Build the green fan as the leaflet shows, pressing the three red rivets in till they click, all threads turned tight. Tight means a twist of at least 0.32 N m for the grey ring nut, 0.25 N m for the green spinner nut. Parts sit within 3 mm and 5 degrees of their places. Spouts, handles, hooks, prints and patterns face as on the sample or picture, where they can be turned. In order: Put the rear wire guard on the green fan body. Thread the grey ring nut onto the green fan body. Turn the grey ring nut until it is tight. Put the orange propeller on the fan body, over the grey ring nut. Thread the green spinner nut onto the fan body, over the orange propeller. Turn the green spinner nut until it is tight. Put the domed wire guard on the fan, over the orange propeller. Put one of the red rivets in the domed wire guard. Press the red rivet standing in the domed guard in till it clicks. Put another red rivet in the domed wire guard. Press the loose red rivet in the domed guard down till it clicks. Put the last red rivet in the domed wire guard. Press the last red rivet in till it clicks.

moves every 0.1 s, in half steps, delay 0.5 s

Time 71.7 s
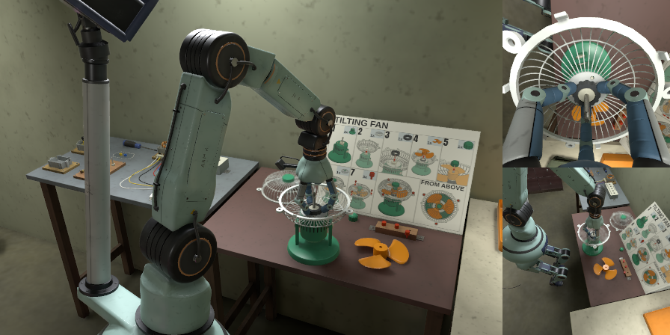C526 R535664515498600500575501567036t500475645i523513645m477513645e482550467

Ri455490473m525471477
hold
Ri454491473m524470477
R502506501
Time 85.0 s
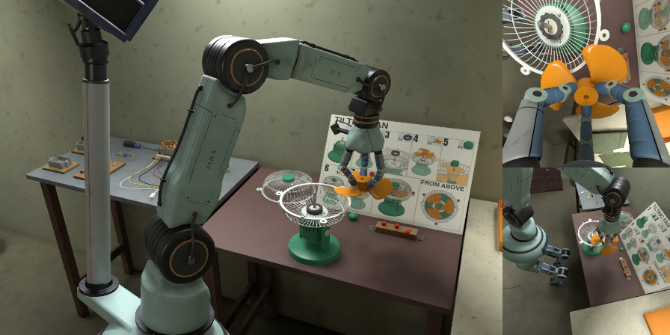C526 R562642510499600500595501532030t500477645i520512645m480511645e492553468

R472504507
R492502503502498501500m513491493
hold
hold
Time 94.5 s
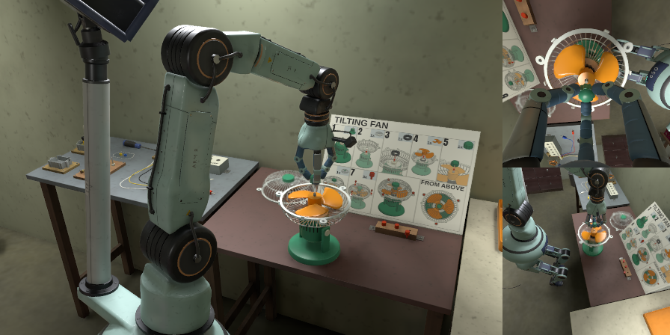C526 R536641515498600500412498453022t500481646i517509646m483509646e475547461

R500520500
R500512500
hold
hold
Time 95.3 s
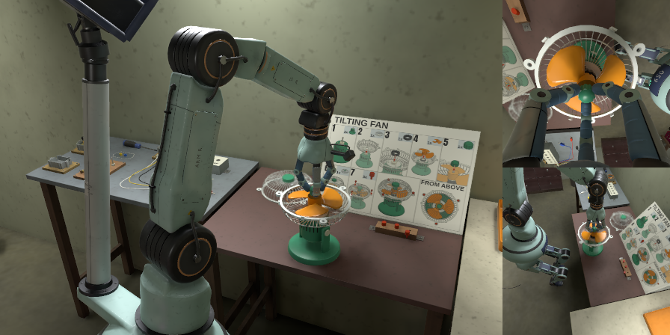C526 R536651515498600499412498453022t500481645i517509645m484509646e478548463

R498508499499604502500
R501508498499602502500
R503508499500602500500
R502508501500604500500
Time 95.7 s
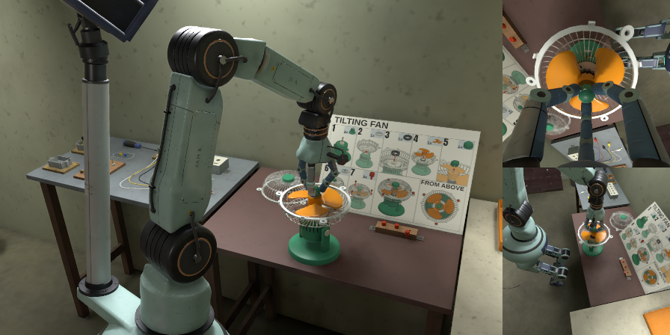C526 R536651515499600499400499493022t500481645i517509645m484510645e478548463

R501506503499602502500
R501506503499606502500
R499508502500606500500
R498508504500602500500
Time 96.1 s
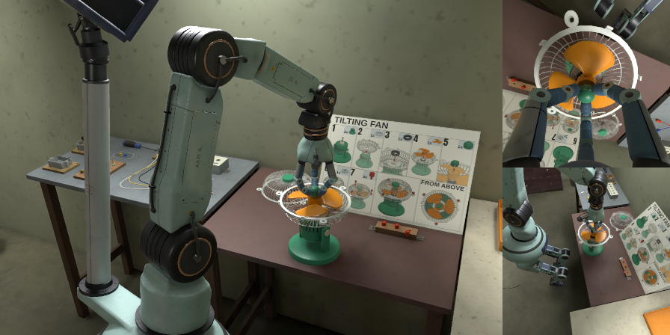C526 R536651515499600499424500565022t500481645i517509645m484509645e478548463

R497506501500604500500
R498506499500604500500
R500508500500604500500
R500508500500606500500
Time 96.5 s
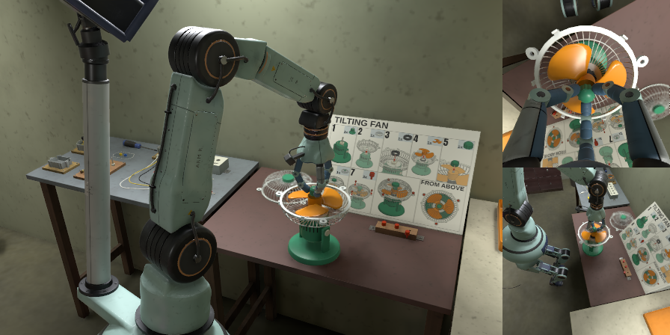C526 R536651515498600499493501600022t500481645i517509645m484509645e478548463

R500506500500604500500
R500506500502602501500
R500508500502604501500
R500508500500604500500
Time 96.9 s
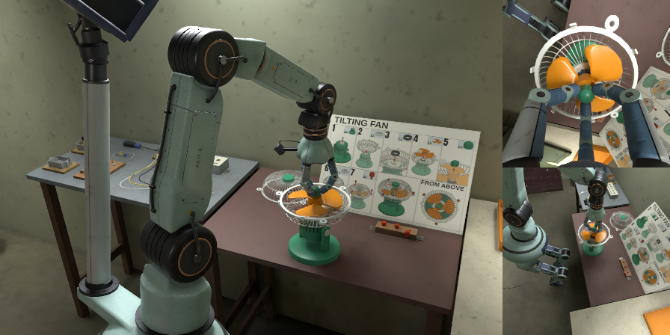C526 R536651515499600499565502576022t500481645i516509645m483509645e478548463

R499506502500606500500
R499506502500606500500
R500508500500602500500
R500508500500604500500
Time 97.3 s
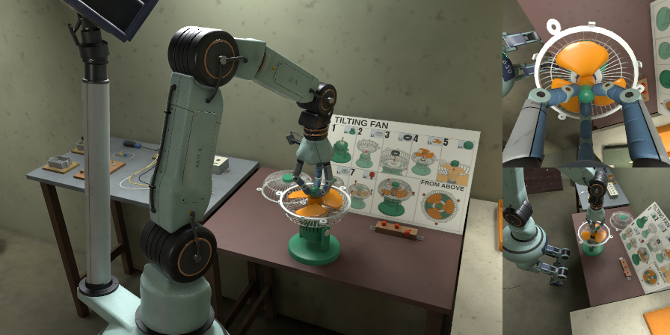C526 R536651515499600499598502517022t500481645i516509645m483509645e478548463

R500506500500604500500
R500506500500604500500
R499508502500604500500
R499508502500604500500
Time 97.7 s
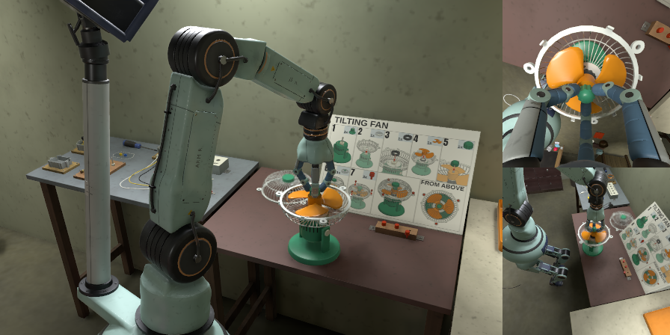C526 R536651515499600499576500435022t500481645i516509645m483509645e478548463

R500506500499604502500
R500506500499596502500
R500508500500560500500
hold
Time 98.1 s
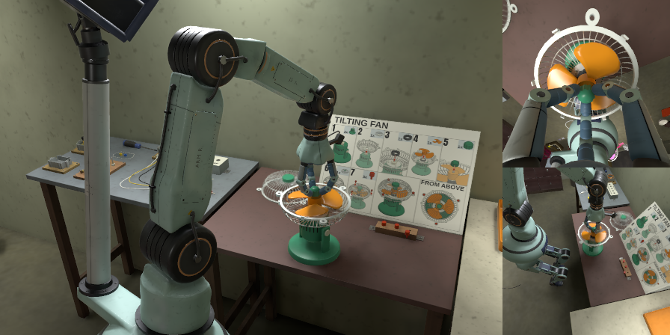C526 R536651515499600499508499400022t500481645i516509645m483509645e478548463

R499506502500504500500
hold
hold
R500502500t500505498i492497497m507495497
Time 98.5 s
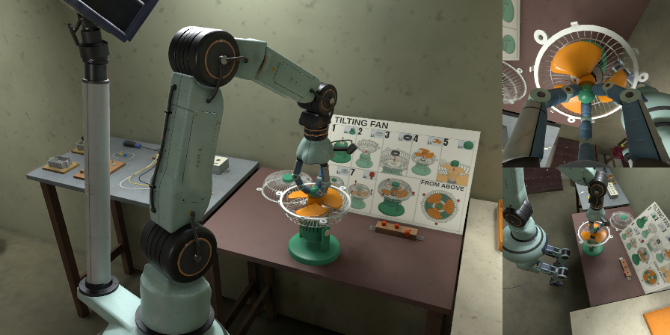C526 R536651515498600499440498420022t500481645i517509645m483509645e478548463

R500500500t500502499i497499499m502498499
R500500500t500499500i501500500m499501500
Rt500497500i503502500m497502500
Rt500495500i504503500m496502500
R499500502500494500500t500492501i506504501m494503501
R500498500500456500500m495503501
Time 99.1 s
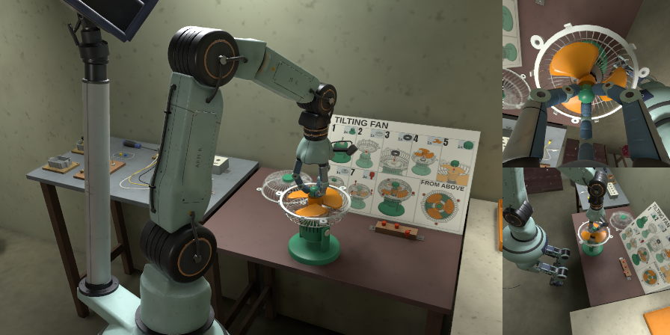C526 R536651515499600499437499422022t500481645i517509645m483509645e478548463

R500498500500418500500
R500498500500402500500
R500498500500400500500m499501501
R500500500500400500500
R500500500500396500500
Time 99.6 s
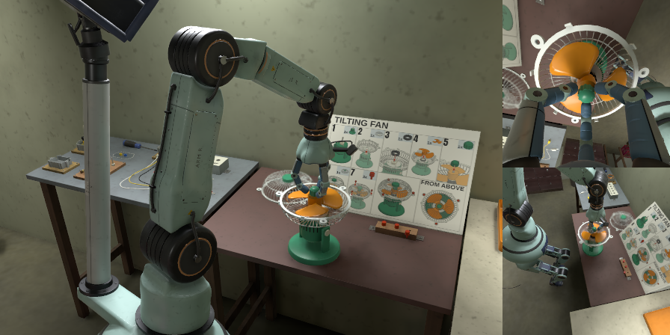C526 R536651515498600499439498421032t500476645i521512645m479512645e478548463

R500500500500396500500
R500500500500396500500
R500500500500400500500
R500500500500398500500
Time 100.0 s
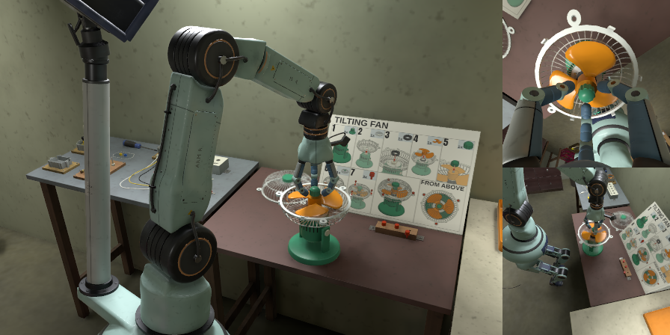C526 R536650515498600499503499400040t500472646i524514646m476514646e478548463

R500500500500398500500
R500500500500398500500
R500500500500398500500
R500500500500398500500
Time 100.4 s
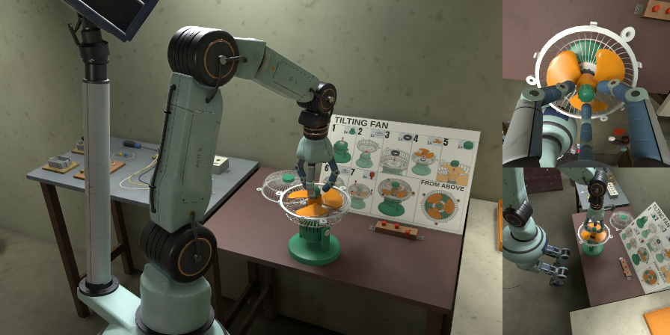C526 R536650515499600499573500432040t500472646i524514646m475514647e477548463

R500500500499396502500
R500500500499398502500
R500502500500398500500
R500500500500398500500
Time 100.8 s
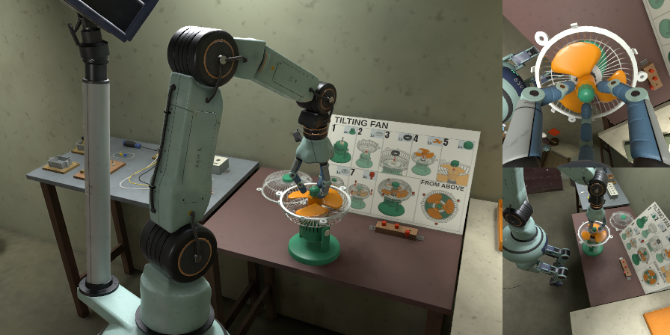C526 R536650515499600499600501503040t500472646i524514646m475514647e477548463

R500500500500398500500
R500500500500396500500
R500500500500398500500
R500500500500398500500
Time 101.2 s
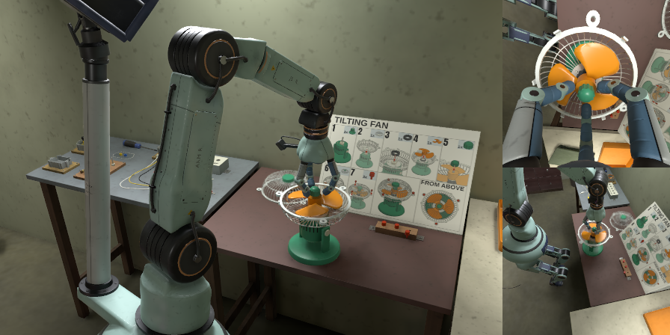C526 R535650515498600499569502572040t500472646i524514646m475514647e478548463

R500500500500398500500
R500500500500400500500
R500500500500400500500
R500500500500398500500
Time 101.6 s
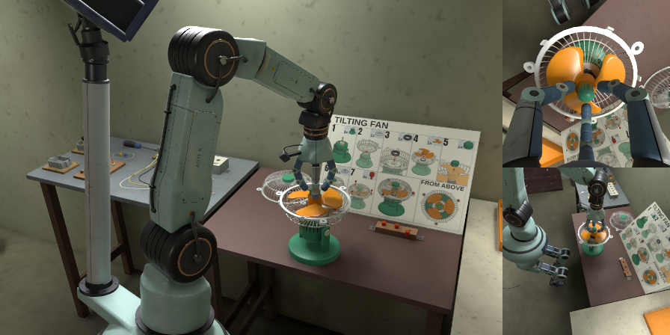C526 R535651515498600499498501600040t500472646i524514646m475514647e478548463

R500500500500396500500
R500500500500398500500
R500500500500400500500
R500500500500404500500
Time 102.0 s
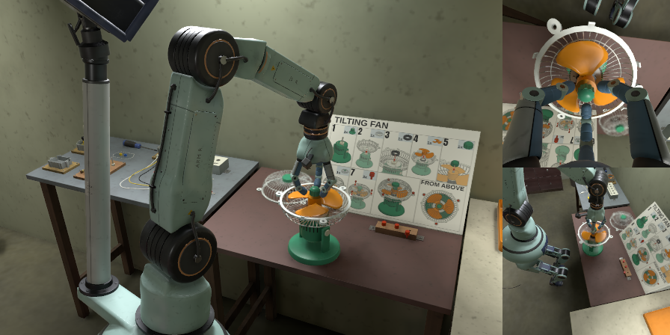C526 R536650515498600499428499569040t500472646i524514646m475514647e478548463

R500500500500440500500
hold
hold
hold
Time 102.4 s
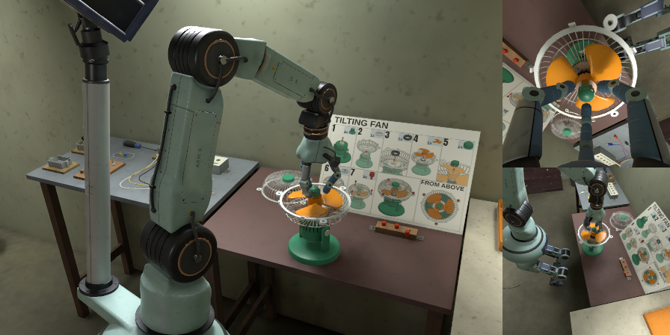C526 R536650515498600499400498500040t500472646i524514646m475514647e478548463

Rt500511501i491495501m510494500
R502500501t500502499i497498499m505497498
Rt500503500i497498500m504497499
Rt500503500i497498500m502498500
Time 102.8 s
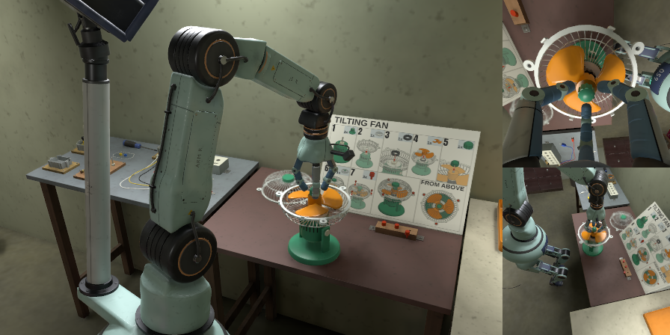C526 R536650515498600499411498454040t500472646i524514646m475514647e478548463

Rt500506499i494497499m505497499
Rt500503500i497498500m503499500
Ri498499499m502499499
R500500500500506500500t500504498i493496497m506497497
R500500500500542500500t500508496i489494494m511494494
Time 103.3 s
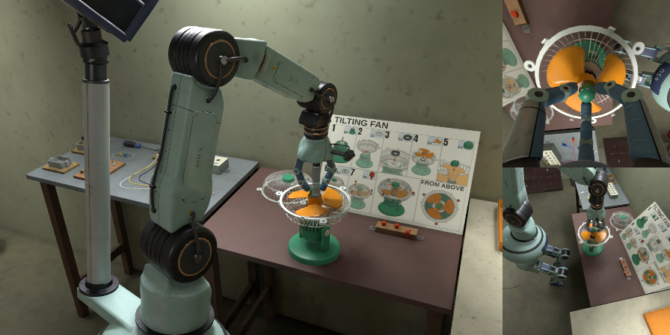C526 R536650515498600499411498455030t500476646i520511646m481511646e478548463

R500500500500582500500t500509496i488493494m512493494
R500500500500598500500
R500500500500602500500t500507497i488495494m510493495
R500500500500604500500
